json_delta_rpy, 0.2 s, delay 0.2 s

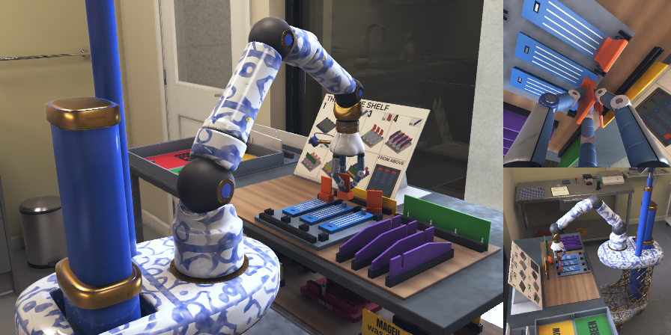R 554 113 93, 0 0 -100, 100 2 0, 1, tips 0 -11 146, 5 4 146, -6 5 145. Base. Camera -420 -849 553, 55 79 -29, 82 -58 -2

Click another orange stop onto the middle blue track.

{"arm": {"position": {"x": 0.0, "y": -0.5, "z": -3.0}, "rotation": {"roll": 2.5, "pitch": 0.7, "yaw": -0.5}, "grip": 0.19}}
